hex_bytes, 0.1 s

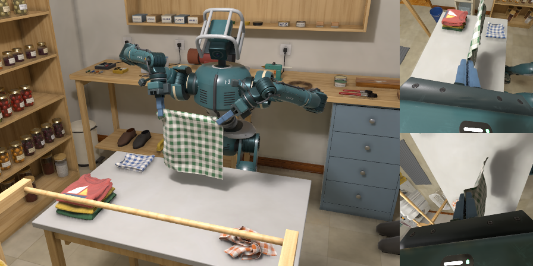R -164 535 1383, 6 93 -37, 32 33 89, 2. L 65 541 1305, -78 62 6, 24 22 94, 3. Base. Camera 1661, -1 41 91, 100 2 0

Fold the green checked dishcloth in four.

81378A83F84881180DFFF7E178382D84A7CB822F3D800800800
